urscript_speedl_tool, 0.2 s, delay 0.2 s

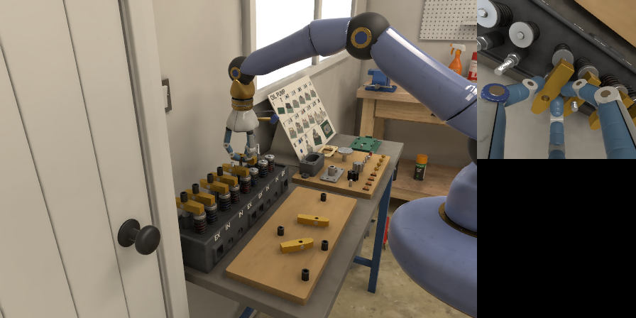R -2 424 986, -2 100 4, -49 2 -87, 19, tips 0 -25 146, 11 7 143, -12 8 144. Base. Camera 594, -1 40 92, 100 3 0

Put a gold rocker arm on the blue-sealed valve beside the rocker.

speedl(in_tool([-0.001, 0.001, 0.031, 0.00, 0.00, 0.00]), a=5)
rq_move(248)
set_thumb([0.000, 0.000, 0.000])
set_index([0.000, 0.000, 0.000])
set_middle([0.000, 0.000, 0.000])
set_base([0.000, 0.000, 0.00])
